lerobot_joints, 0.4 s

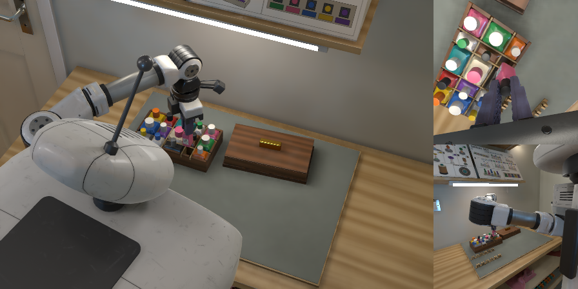R joints -79 104 82 107 74 93 7, 671 190 151, 0 0 -100, -59 -81 0, 14. Torso joints 620. Base. Camera -230 -414 1303, 58 33 -75, 51 -86 1
{"j1.pos": -79.1, "j2.pos": 104.4, "j3.pos": 82.1, "j4.pos": 106.8, "j5.pos": 74.1, "j6.pos": 93.0, "j7.pos": 6.9, "grip.pos": 13, "t1.pos": 620.2, "forward.pos": 0.0, "left.pos": 0.0, "turn_left.pos": 0.0}

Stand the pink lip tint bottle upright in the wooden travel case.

{"j1.pos": -79.0, "j2.pos": 103.9, "j3.pos": 82.8, "j4.pos": 106.9, "j5.pos": 74.8, "j6.pos": 92.5, "j7.pos": 6.5, "grip.pos": 0, "t1.pos": 620.2, "forward.pos": 0.0, "left.pos": 0.0, "turn_left.pos": 0.0}
